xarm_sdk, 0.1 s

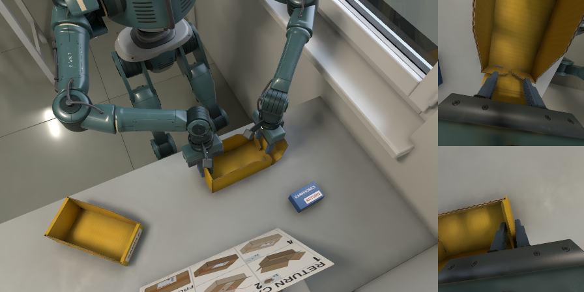R 520 -102 56, 23 -7 -97, -8 -100 5, 18. L 529 107 57, -1 -3 -100, -100 7 0, 53. Base. Camera 892 -262 907, -44 24 -87, 51 86 -1
right.set_servo_cartesian([520.4, -101.9, 55.9, 177.0, -13.6, -3.9])
right.set_gripper_position(138)
left.set_servo_cartesian([528.7, 107.3, 57.3, 179.8, -1.7, -94.2])
left.set_gripper_position(409)
base.move(0.0, 0.0, 0.0)

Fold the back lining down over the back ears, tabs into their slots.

right.set_servo_cartesian([522.9, -105.4, 48.9, 176.1, -14.1, -3.8])
right.set_gripper_position(77)
left.set_servo_cartesian([528.8, 107.9, 47.1, 180.1, -1.5, -94.3])
left.set_gripper_position(401)
